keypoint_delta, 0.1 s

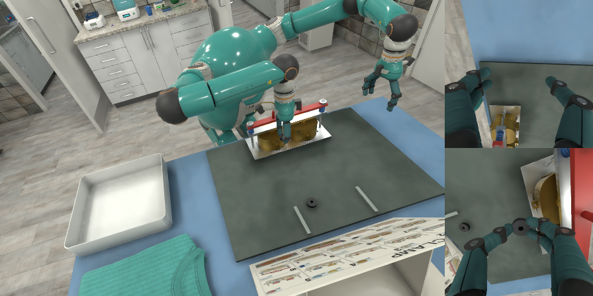R 104 551 579, 0 100 0, 1 0 100, 19, tips 0 -17 145, 12 19 146, -12 19 146. L 451 561 715, -1 100 -1, 23 0 -97, 91, tips 0 55 146, 12 -54 147, -12 -54 147. Base. Camera 686, -13 70 71, 98 18 0

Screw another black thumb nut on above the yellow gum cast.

R500500500500500514499500485t500530483i500476490m500474489 L500500500501500496499500505t500500500i500499500m500500500 B500500496
